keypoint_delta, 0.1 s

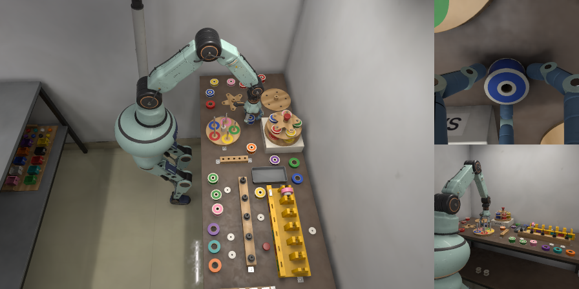R 190 1263 993, 0 100 0, 50 0 86, 56, tips 0 -36 146, 31 18 147, -31 18 147. Base. Camera 1290, 0 84 54, 100 0 0

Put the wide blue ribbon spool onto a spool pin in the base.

R500501500504500507496500493t500504500i495497500m504498500 B500500500
